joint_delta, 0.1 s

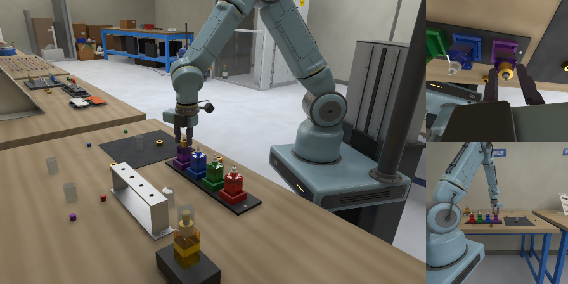R joints 14 29 19 116 -26 44 -43, 505 0 94, 0 -1 -100, 72 -70 0, 31. Torso joints 518. Base. Camera 637 818 448, -23 -89 -40, -97 24 2

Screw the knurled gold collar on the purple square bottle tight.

R574510587508428507275500 B500500500
